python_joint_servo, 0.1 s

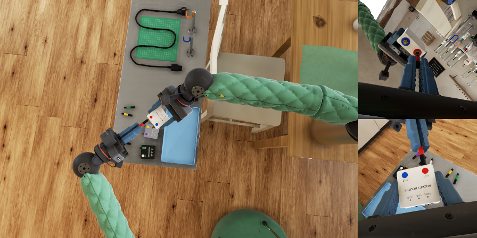R joints 81 35 -83 77 -61 56 -61, 961 -65 221, 10 75 -66, 99 -3 11, 57. L joints 51 13 -27 63 113 -75 -47, 980 12 219, -3 -100 -3, 90 -1 -44, 7. Torso joints 684. Camera 816 -46 1028, 12 -9 -99, -63 -77 -1
right.servo_j([1.419, 0.612, -1.442, 1.345, -1.065, 0.971, -1.072])
right.gripper.move(0.057)
left.servo_j([0.889, 0.229, -0.463, 1.104, 1.981, -1.318, -0.818])
left.gripper.move(0.007)
torso.move(0.684)

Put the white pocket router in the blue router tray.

right.servo_j([1.418, 0.611, -1.441, 1.343, -1.063, 0.974, -1.076])
right.gripper.move(0.047)
left.servo_j([0.877, 0.213, -0.427, 1.109, 1.942, -1.332, -1.291])
left.gripper.move(0.000)
torso.move(0.685)
